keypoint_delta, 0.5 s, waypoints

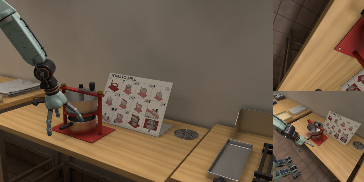R -311 466 1113, 19 96 20, 47 -26 84, 142, tips 0 -82 147, 71 41 147, -71 41 147. Base. Camera 616, 1 27 96, 100 -3 0

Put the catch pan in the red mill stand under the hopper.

done
